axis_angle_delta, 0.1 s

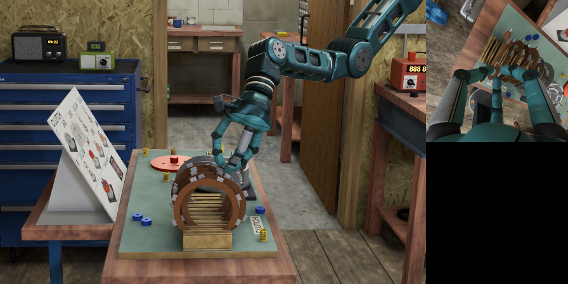R 561 407 196, 36 1 -93, 11 -99 3, 16, tips 0 -16 153, 14 8 152, -14 8 152. Base. Camera 582 1654 597, 1 -96 -27, -100 -2 2

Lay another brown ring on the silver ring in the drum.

position: 0.6 0.7 -0.5; rotation: 0.58 0.13 -0.80 2.5; gripper: 1.7; thumb: 0.0 -0.1 0.0; index: 0.0 0.1 0.0; middle: 0.0 0.0 0.0
